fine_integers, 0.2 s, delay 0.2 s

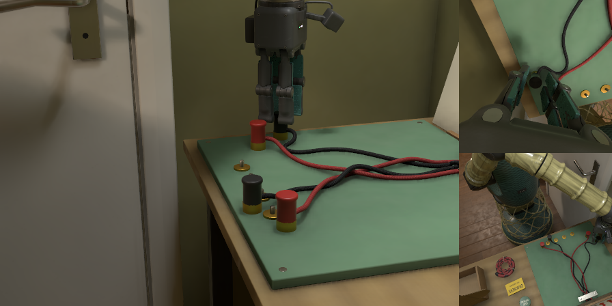R 705 222 49, 1 0 -100, -65 -76 0, 34. Camera 354 -621 323, 29 89 -36, 95 -31 -2
70491,22153,4918,29498,-10785,143,3364

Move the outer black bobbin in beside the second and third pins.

70476,22120,3669,29505,-10784,155,3364
